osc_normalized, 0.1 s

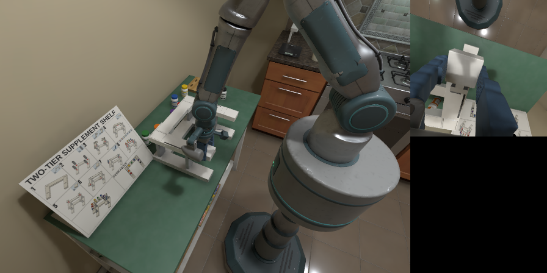R 428 138 184, 0 0 -100, -4 100 0, 57. Base. Camera 205 615 844, 29 -63 -72, -89 -45 4

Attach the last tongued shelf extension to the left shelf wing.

[0.007, -0.007, -0.003, 0.000, 0.000, 0.000, -0.06, 0.000, 0.000, 0.000]
